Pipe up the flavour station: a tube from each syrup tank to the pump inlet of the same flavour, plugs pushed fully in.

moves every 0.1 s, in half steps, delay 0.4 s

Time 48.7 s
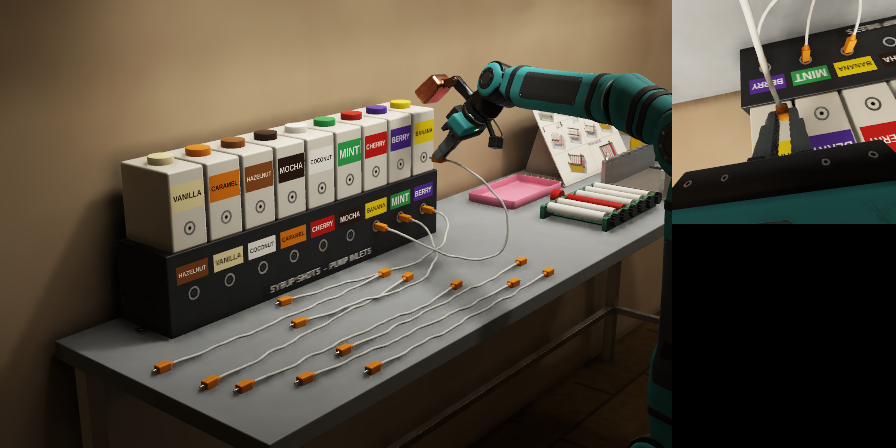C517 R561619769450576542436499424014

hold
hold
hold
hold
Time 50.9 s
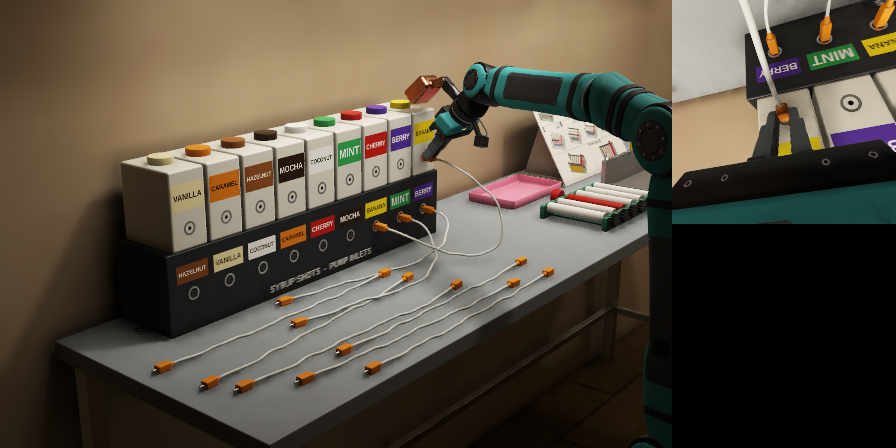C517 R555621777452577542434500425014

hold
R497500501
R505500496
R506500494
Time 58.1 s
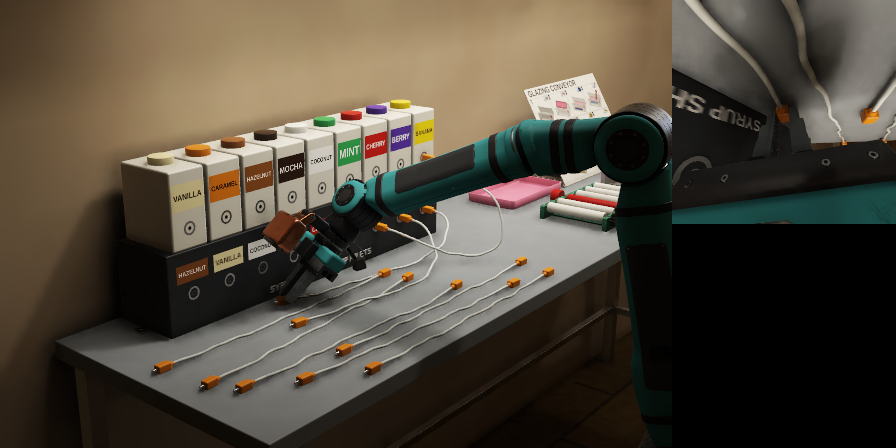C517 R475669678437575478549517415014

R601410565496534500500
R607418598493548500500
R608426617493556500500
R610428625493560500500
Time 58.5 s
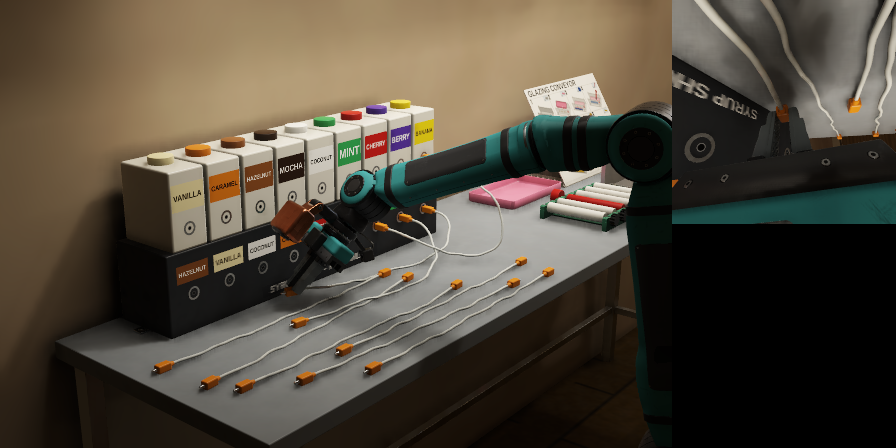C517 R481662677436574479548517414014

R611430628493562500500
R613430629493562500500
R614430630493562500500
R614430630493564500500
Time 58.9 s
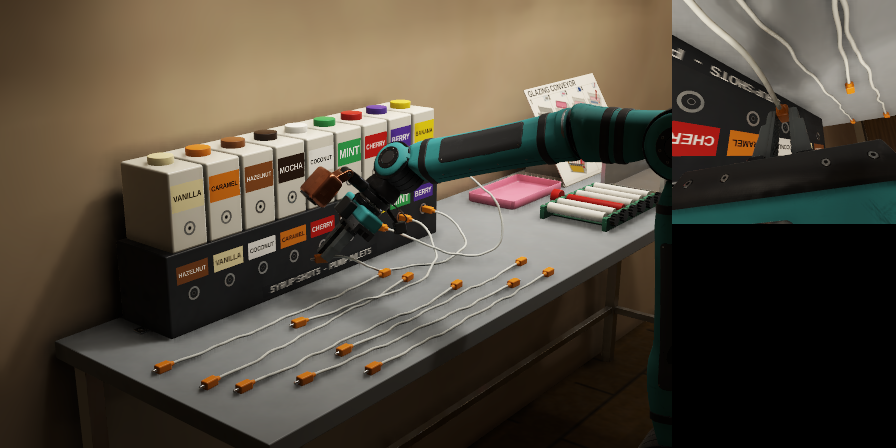C517 R498648691433573492526513404014

R616430631493564500500
R616430631493564500500
R616430631493562500500
R616430631493562500500
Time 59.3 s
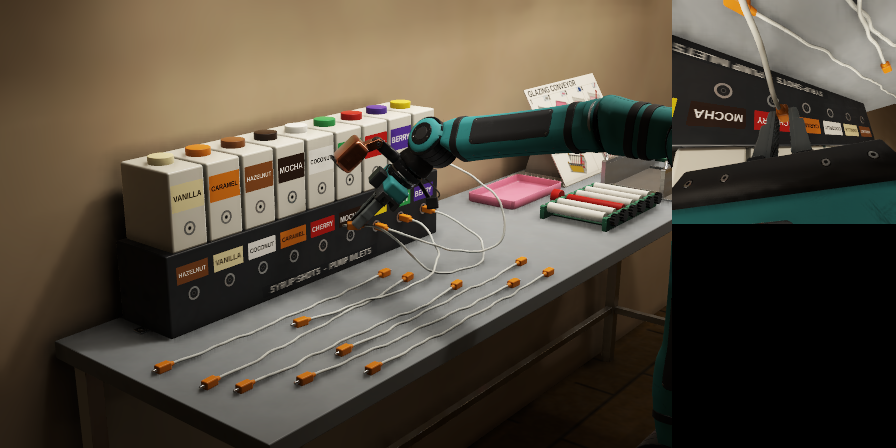C517 R513639709432573508498509400014

R614434627493560500500
R595448624494554499500
R568468615496546500500
R530492593498532499500
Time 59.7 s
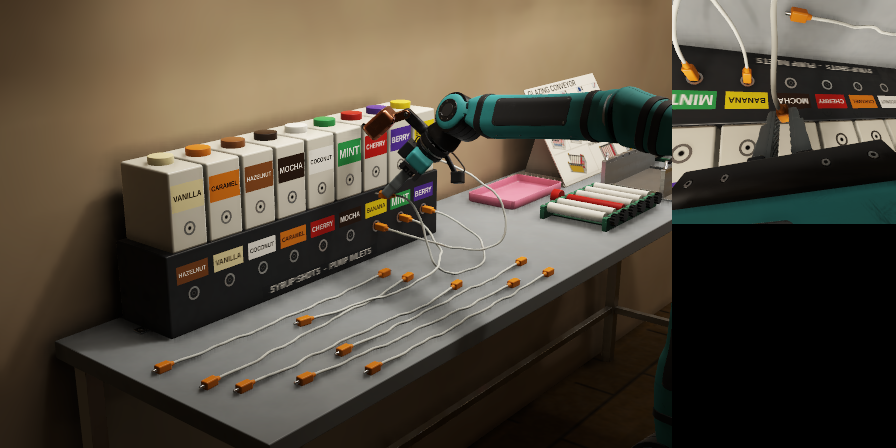C517 R530628730438574526465504406014

R500510564
R488512537
hold
R495500504500500500500
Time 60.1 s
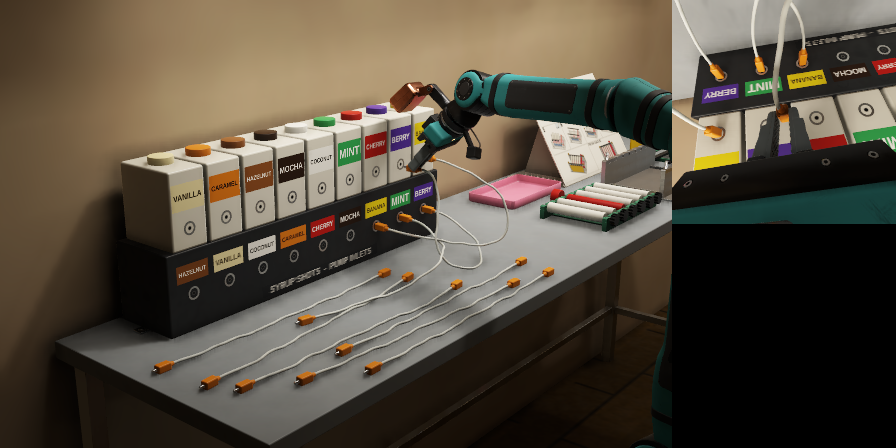C517 R546620751448575541438500422014

hold
R501498498
hold
R501498498
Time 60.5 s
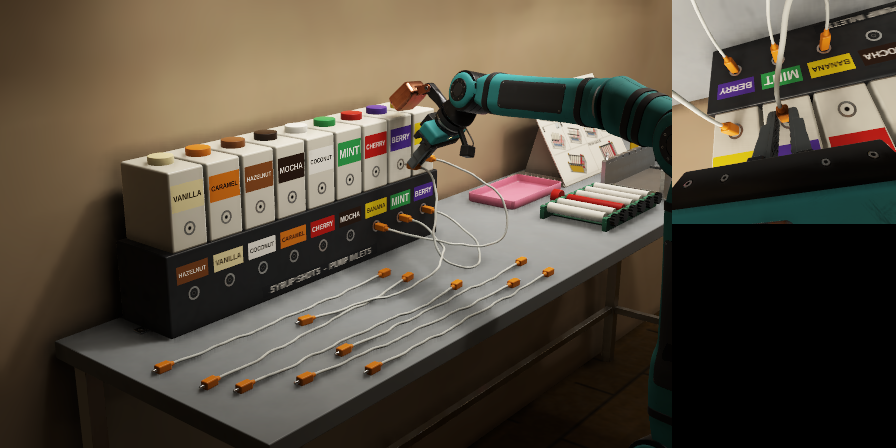C517 R545621758451575544433500425014

R495498501
R487500506
R481500512
R478498515
R478498518
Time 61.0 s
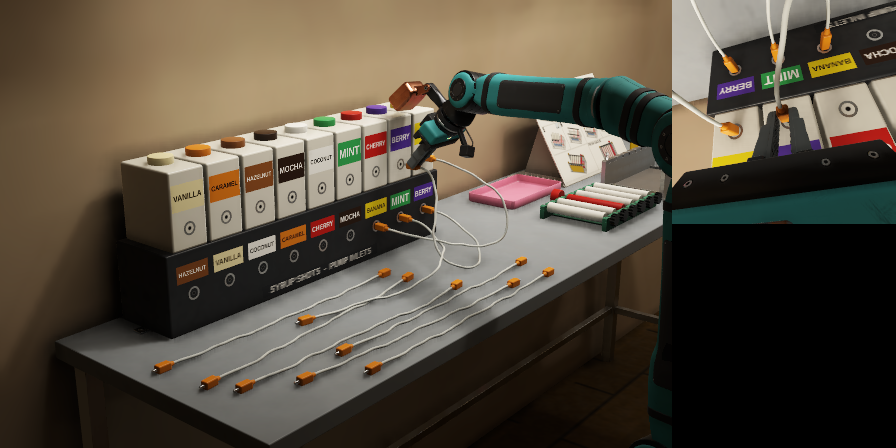C517 R545621758451575543434500425014

R477498519
R477498519
R480498519
hold
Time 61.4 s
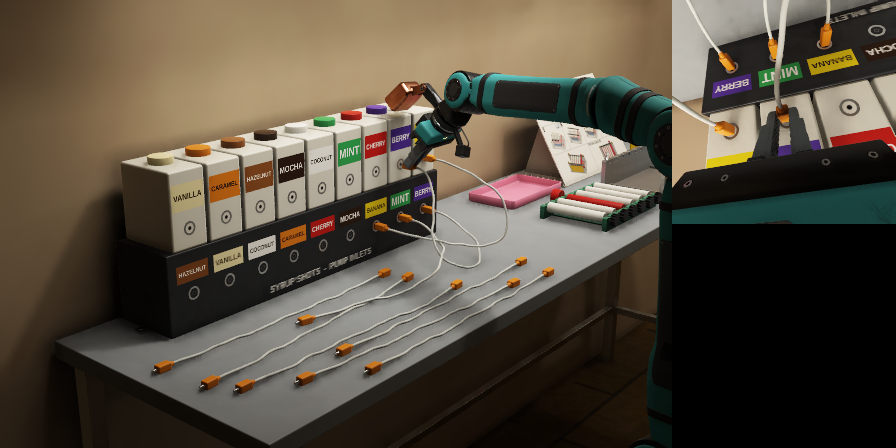C517 R542622759451576543434500425014

R485500514
hold
hold
hold
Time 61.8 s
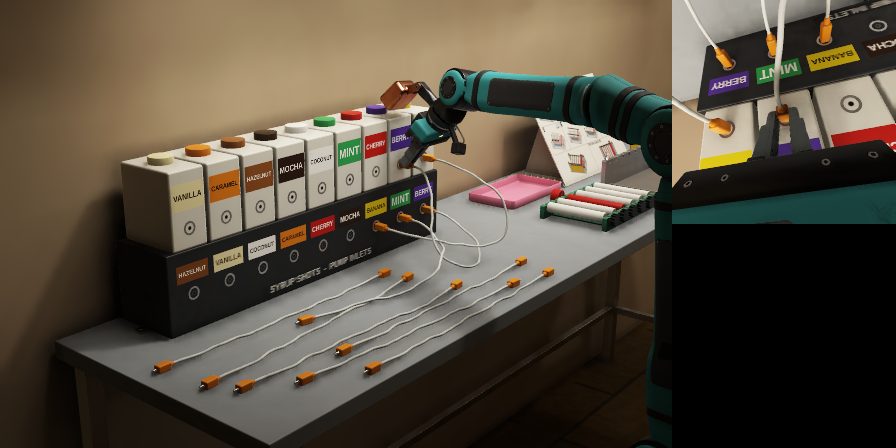C517 R541621761452577542434500425015

hold
R499500502
R505500496
R506500494
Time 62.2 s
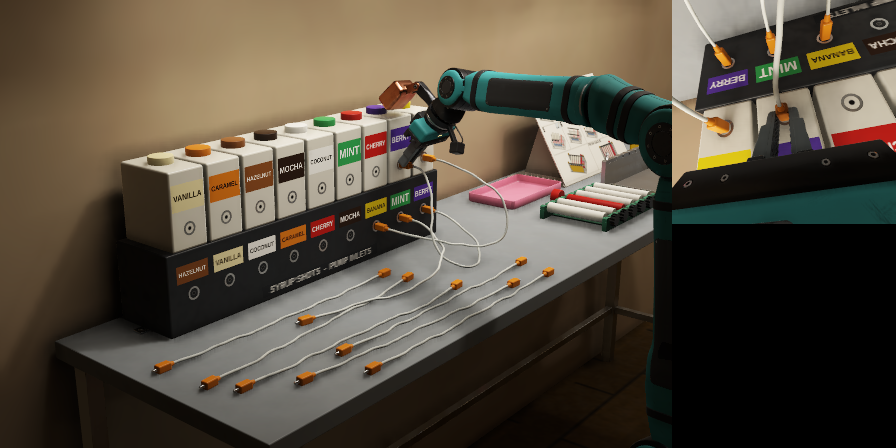C517 R540621761452577542434500425014

hold
hold
hold
R504500498500500500511
R504496498
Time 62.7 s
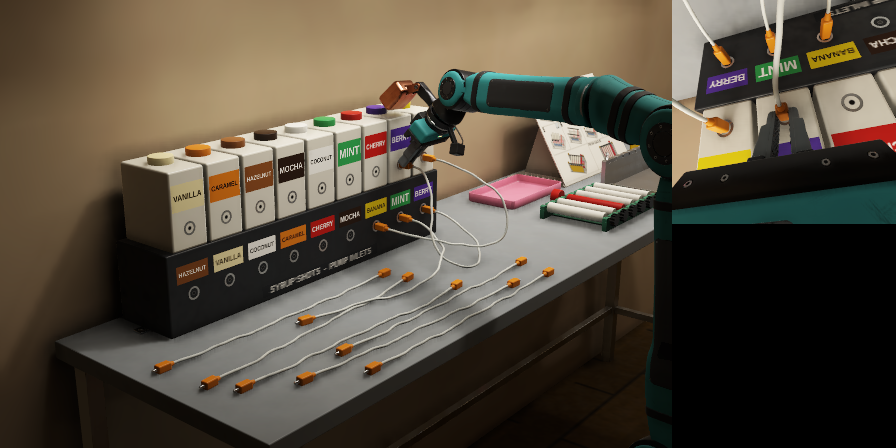C517 R540621761451576543434500425014

R506480494
R510456487
R518418480
R524388470501504498500
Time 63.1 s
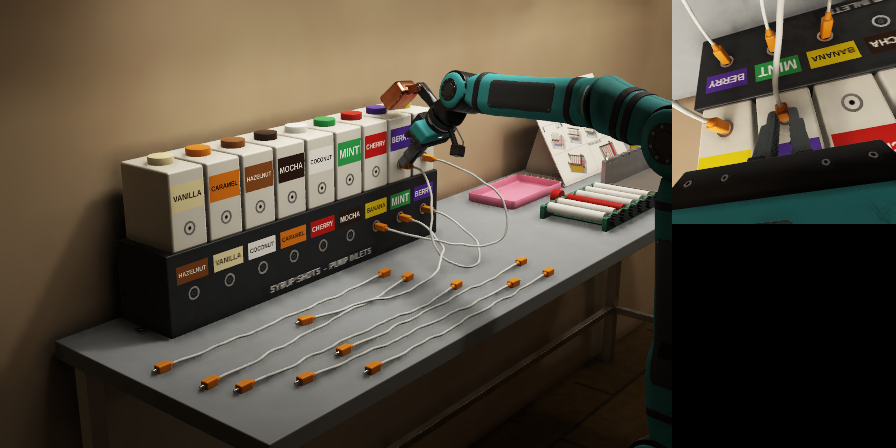C517 R540622761450575544434500425022

R518388448503520499500
R509410424507540500500
R493462411509556501500
R483514409511566502500
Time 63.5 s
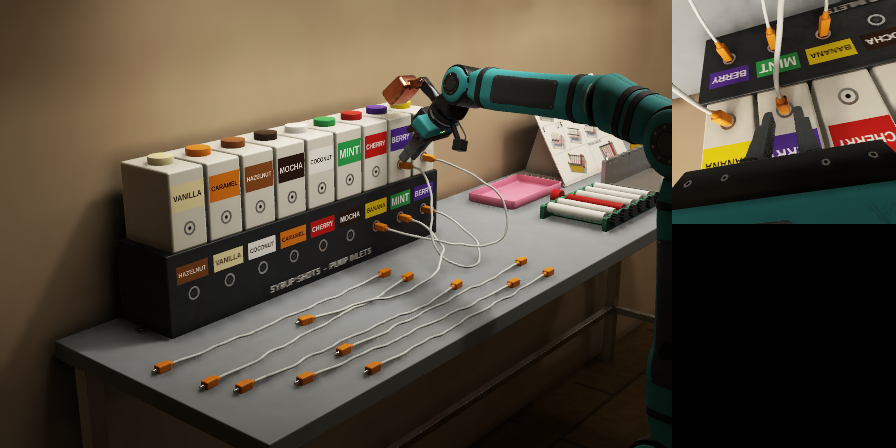C517 R542617760450575544434500425025

R475550412511570502500
R471566414513572501500
R472570412513572501500
R469576409515578502500
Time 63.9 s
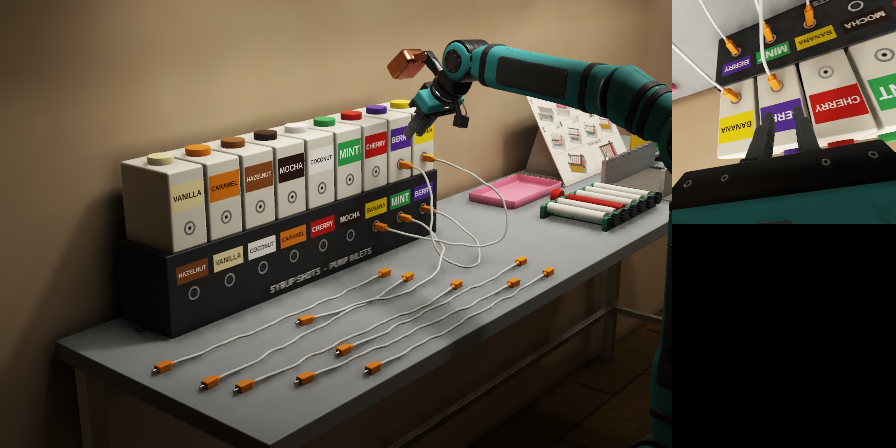C517 R544603751459574553423502437025

R469580401515584502500
R467588393518590501500
R464594385518594501500
R463600380518594501500
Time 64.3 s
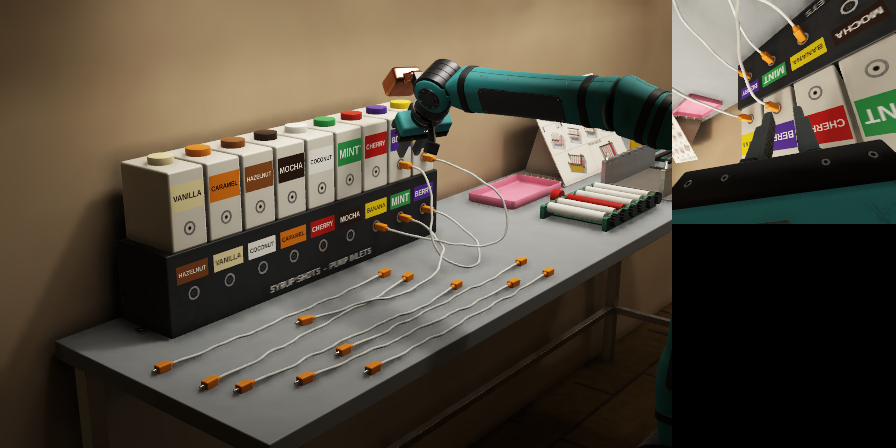C517 R539613736485570570403504475025

R460608380516594500500
R455614410512580500500
R451620456508558498500
R454608496504536498500
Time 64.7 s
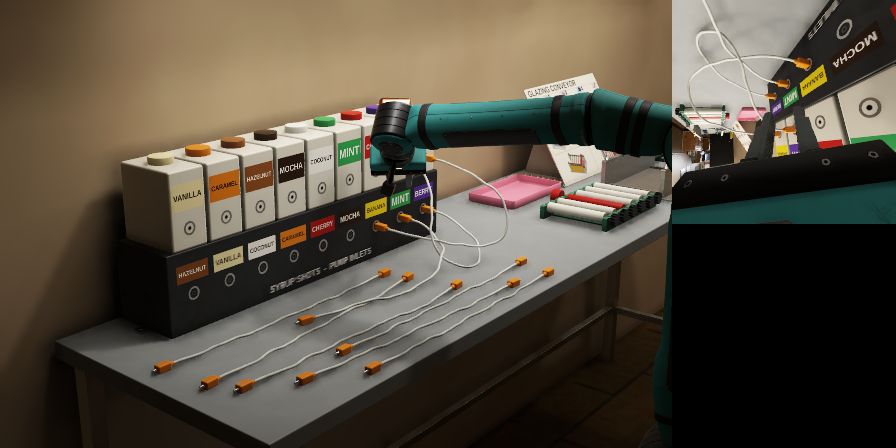C517 R534627719518564575402503521025

R463588520
R477558524
hold
hold
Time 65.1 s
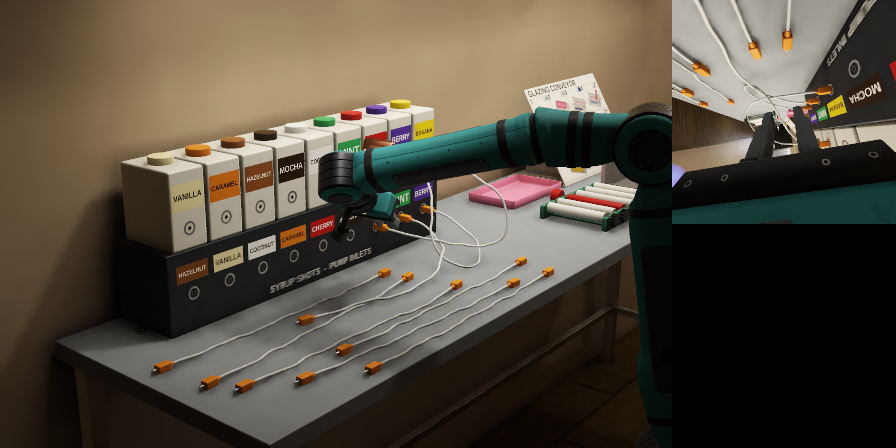C517 R528642707544559567417499556025

hold
R500500500
hold
hold
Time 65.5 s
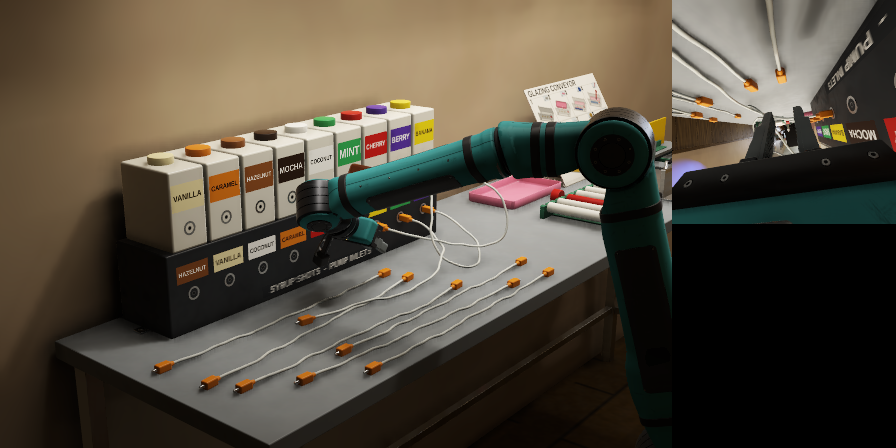C517 R523654709550558564422500562025

R504508505
R510522510499502502500
R516544521500504500500
R521564528500506500500
R522572531500506500500
R520564525
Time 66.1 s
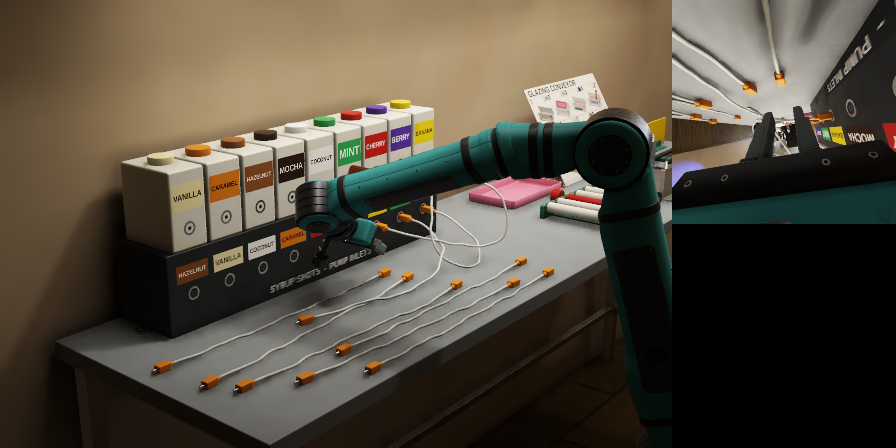C517 R522655710550558564422500562025

R516544516
R511524509
hold
R503502502500500500475
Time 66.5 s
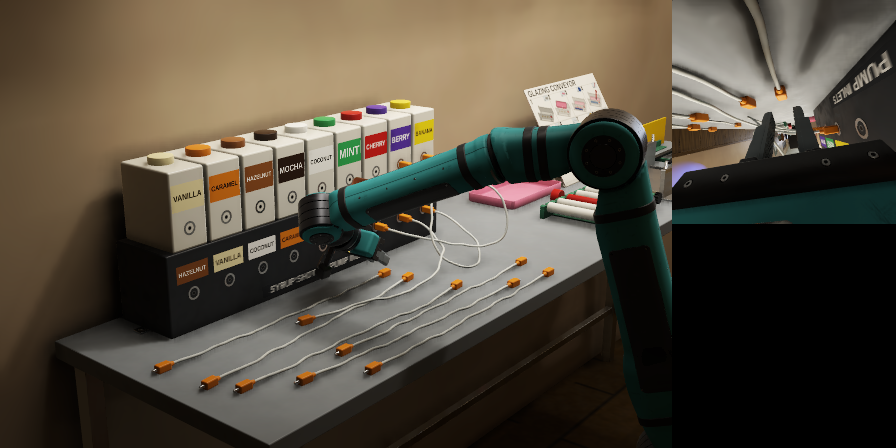C517 R525663714552558562423500564025

hold
hold
hold
hold
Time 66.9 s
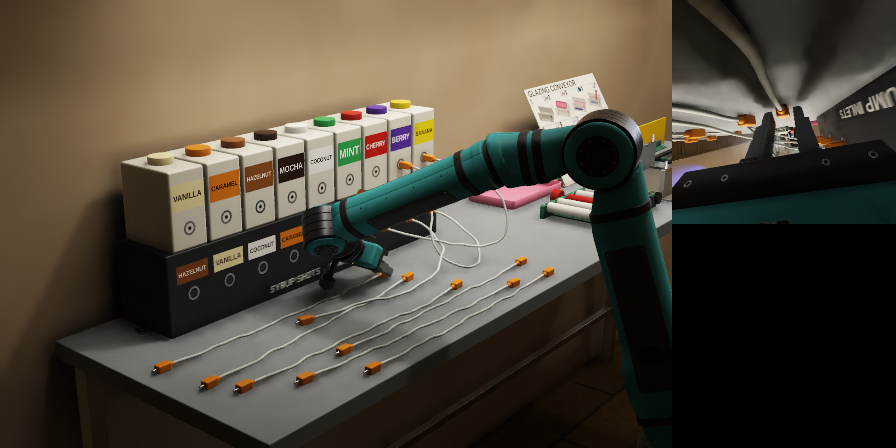C517 R526669716552559562424500565025

hold
R499480495
R493462492500498500500
R484434484500488500500
R477418480500474500500
R471426479502450501500
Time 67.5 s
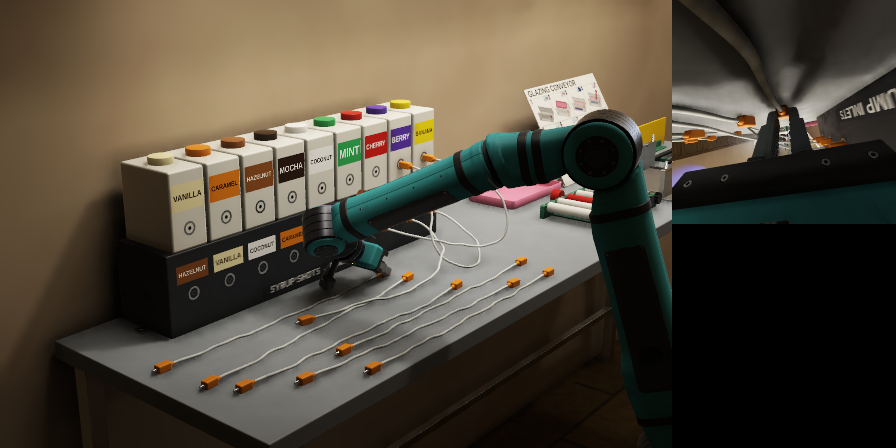C517 R526669716552559562424500565014

R467450481502430501500
R466472483503416502500
R465484485503410502500
R464488482503406502500
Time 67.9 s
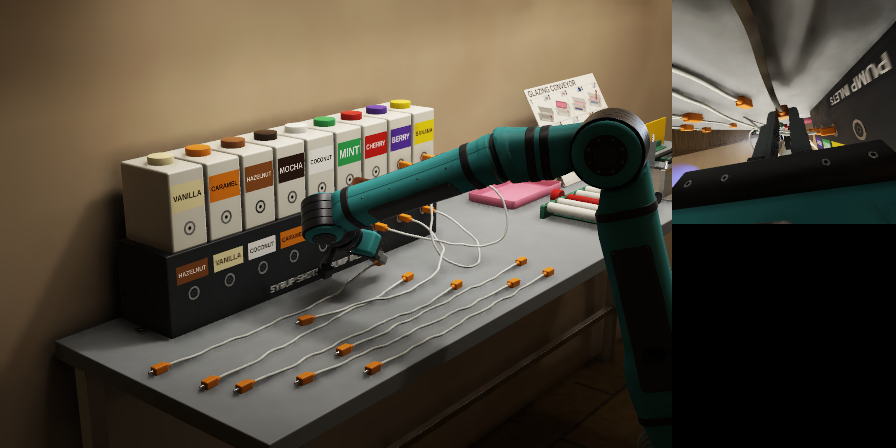C517 R523659713546559567417500556014

R463490481502406501500
R462490478502404501500
R464490475501404503500
R464488470502404504500
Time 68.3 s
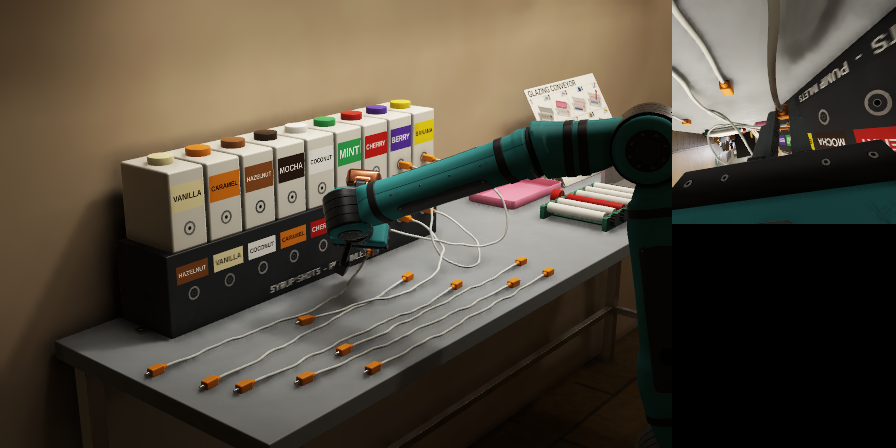C517 R518655711512557581401500514014

R464490470501406503500
R463490476501416503500
R460492486502426501500
R458490501502444504500
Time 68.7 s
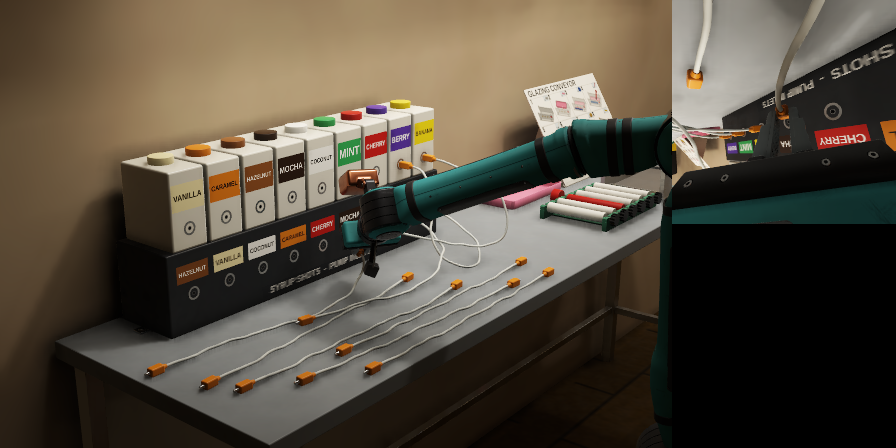C517 R512654708476557579404500471014

R459492516
R466492522
R477494517
R491496508
